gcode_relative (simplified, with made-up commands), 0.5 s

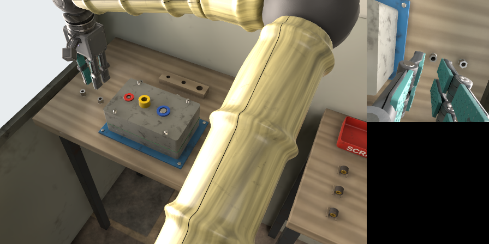R 704 48 103, -1 -2 -100, 38 93 -3, 21. Camera 116 -295 707, 62 12 -77, 20 -98 0

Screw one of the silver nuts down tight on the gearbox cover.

G91 G1 X4.5 Y11.7 Z-23.3 A0.3 B-0.2 C8.5 S20.7
